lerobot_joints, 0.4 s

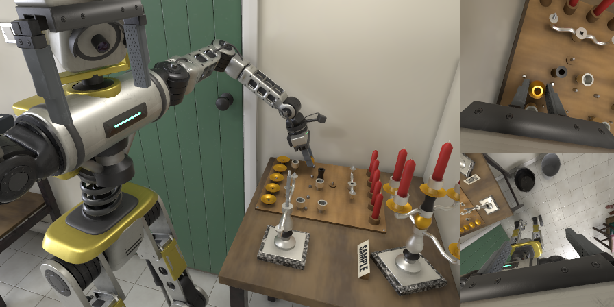R joints 165 39 -116 96 -32 110 -126, 286 -187 533, 0 0 -100, 0 -100 0, 110. L joints 65 96 -98 94 -96 34 14, 356 567 47, 38 8 -92, 21 -98 0, 33. Torso joints 449. Base. Camera 571 -433 648, -41 77 -50, 89 45 -3
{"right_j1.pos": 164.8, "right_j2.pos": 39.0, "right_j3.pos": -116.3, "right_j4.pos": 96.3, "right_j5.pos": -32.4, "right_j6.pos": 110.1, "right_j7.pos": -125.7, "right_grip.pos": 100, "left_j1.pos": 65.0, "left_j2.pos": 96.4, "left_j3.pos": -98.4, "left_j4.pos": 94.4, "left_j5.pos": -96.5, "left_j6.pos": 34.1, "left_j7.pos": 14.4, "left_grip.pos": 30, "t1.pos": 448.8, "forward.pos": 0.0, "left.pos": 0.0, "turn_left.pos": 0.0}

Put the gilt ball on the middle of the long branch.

{"right_j1.pos": 164.8, "right_j2.pos": 39.0, "right_j3.pos": -116.3, "right_j4.pos": 96.1, "right_j5.pos": -32.4, "right_j6.pos": 110.2, "right_j7.pos": -125.8, "right_grip.pos": 100, "left_j1.pos": 70.4, "left_j2.pos": 99.6, "left_j3.pos": -90.5, "left_j4.pos": 109.1, "left_j5.pos": -94.7, "left_j6.pos": 47.1, "left_j7.pos": 2.5, "left_grip.pos": 24, "t1.pos": 448.2, "forward.pos": -0.1, "left.pos": 0.0, "turn_left.pos": 0.0}
